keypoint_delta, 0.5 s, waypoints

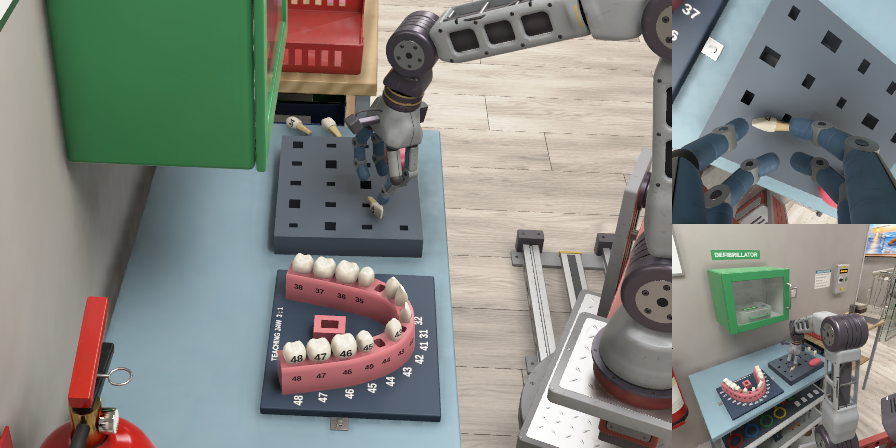R 94 1006 1457, -17 98 7, -52 -15 84, 38, tips 18 -41 147, 18 13 143, -18 13 143, -18 -13 142. Base. Camera 1100, 2 60 80, 100 -3 0

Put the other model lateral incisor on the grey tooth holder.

R504498488471494477565513499t500509500i500511504m500511504r500489504 B500500500
